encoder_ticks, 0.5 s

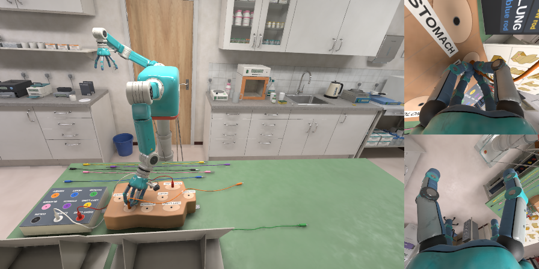R joints 104 45 -53 91 113 -115 -13, 398 -125 1396, -1 0 -100, 0 100 0, 126, tips 0 -73 123, 72 0 123, 0 72 123, -72 0 123. L joints -5 109 -88 106 136 37 -114, 76 735 953, 36 48 -80, -43 84 32, 2, tips 0 14 120, 6 0 122, 0 -2 121, -14 0 121. Torso joints 617. Base. Camera -155 1350 1625, -10 -88 -47, -99 9 5
3230,2558,1443,3082,3332,737,1900,126,0,-73,123,72,0,123,0,72,123,-72,0,123,1988,3290,1042,3253,3597,2468,754,2,0,14,120,6,0,122,0,-2,121,-14,0,121,617,0,0,2048

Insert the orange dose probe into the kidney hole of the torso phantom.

3230,2558,1443,3082,3332,737,1900,126,0,-73,123,72,0,123,0,72,123,-72,0,123,1989,3294,1043,3256,3597,2461,755,28,0,22,124,20,0,123,0,-20,124,-22,0,124,617,0,0,2048
